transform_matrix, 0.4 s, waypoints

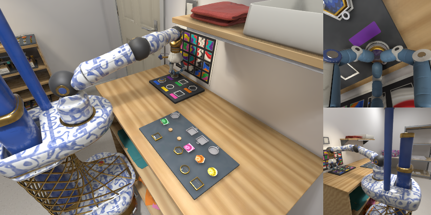R 674 63 31, 0 0 -100, 90 44 0, 13, tips 0 -14 132, 13 7 133, -13 7 132. Base. Camera 66 -732 556, 42 66 -63, 84 -55 -2
matrix: -0.436 0.900 0.003 0.674 0.900 0.436 -0.001 0.063 -0.002 0.002 -1.000 0.031; gripper: 0.013; thumb: 0.000 -0.014 0.132; index: 0.013 0.007 0.133; middle: -0.013 0.007 0.132
base: 0.000 0.000 0.000

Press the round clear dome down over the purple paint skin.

matrix: -0.437 0.900 0.001 0.674 0.900 0.437 -0.001 0.063 -0.001 0.001 -1.000 0.018; gripper: 0.000; thumb: 0.000 -0.012 0.130; index: 0.009 0.005 0.129; middle: -0.009 0.006 0.129
